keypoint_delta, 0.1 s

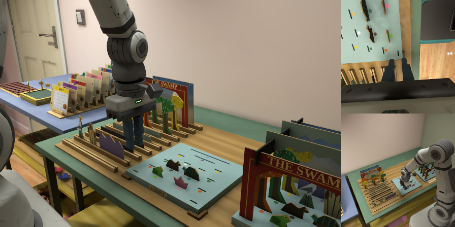R -90 302 637, 1 100 1, -68 1 -73, 16. Base. Camera 411, 0 34 94, 100 1 0

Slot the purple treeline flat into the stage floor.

R443502534498500501498500501
